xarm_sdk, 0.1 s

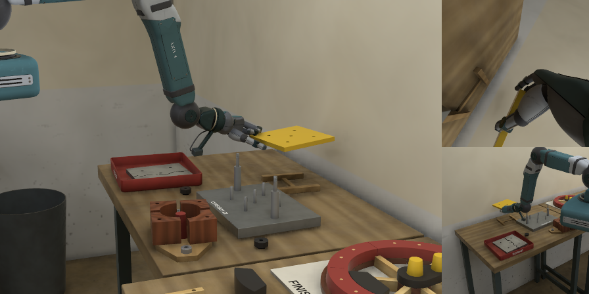R 716 -159 973, 60 -71 -37, 77 64 2, 56, tips 18 -3 125, 16 93 126, 7 44 71. Base. Camera -366 -1350 1361, 60 76 -24, 79 -62 0
arm.set_servo_cartesian([715.8, -158.8, 973.0, 176.5, 68.2, 126.2])
arm.set_gripper_position(499)
arm.move_thumb(17.5, -2.7, 124.6)
arm.move_index(16.4, 93.2, 125.5)
arm.move_middle(6.5, 44.0, 71.1)
base.move(0.0, 0.0, 0.0)

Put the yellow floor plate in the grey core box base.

arm.set_servo_cartesian([713.2, -162.5, 976.5, 176.3, 68.6, 125.8])
arm.set_gripper_position(479)
arm.move_thumb(14.4, -1.1, 124.7)
arm.move_index(15.1, 92.2, 125.5)
arm.move_middle(6.5, 43.7, 70.7)
